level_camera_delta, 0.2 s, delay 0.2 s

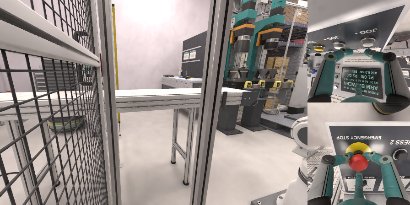R -931 68 1854, 0 100 1, 24 -1 97, 23, tips 0 -22 145, 16 9 144, -16 10 144. L -1120 44 2488, 76 65 -4, -27 38 89, 91, tips 0 25 146, 21 -12 147, -96 -56 128. Base. Camera 1014, 0 24 97, 100 -1 0

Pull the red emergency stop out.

R499499500500500500510t500494501i506503501m495503501 L499500500500500500501t500500500i500500500m499500499 B500500500
